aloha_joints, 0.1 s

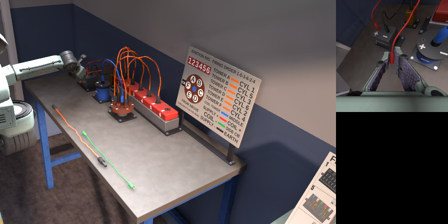R joints -102 97 84 98 -59 -65 148, 651 558 119, 45 59 -67, 56 -77 -30, 12. Torso joints 603. Base. Camera 126 -1114 909, 47 73 -50, 86 -51 7
[-1.783, 1.691, 1.467, 1.708, -1.037, -1.129, 2.583, 0.10, 0.603, 0.000, 0.000, 0.000]

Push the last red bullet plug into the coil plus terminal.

[-1.890, 1.597, 1.484, 1.775, -0.868, -0.859, 2.692, 0.00, 0.603, 0.000, 0.000, 0.000]
